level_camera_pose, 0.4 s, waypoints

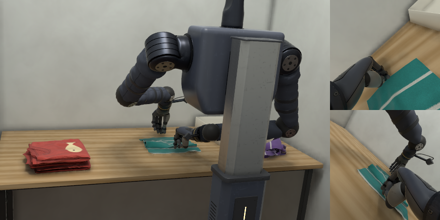R 91 577 1651, -31 87 39, -54 -50 68, 0, tips 21 44 80, 18 46 124, 6 44 74, -10 40 66, -22 39 59. L 36 575 1857, 4 99 -9, 21 -10 -97, 0, tips 12 -51 121, 21 -48 125, 3 -54 126, -12 -48 121, -28 -50 109. Base. Camera 610, 2 24 97, 100 -7 0
R523644663469587539446450568000t500500500i500500500m500500500r500500500l500500500 L509644714504599491521490403000t500500500i500500500m500500500r500500500l500500500 B500500500

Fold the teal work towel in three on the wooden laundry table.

R523644663470587538447451569000i500502501m500499500r500500501l501499501 L508643713504600491522490403000t502508499i502494501m499494500r500491501l500491500
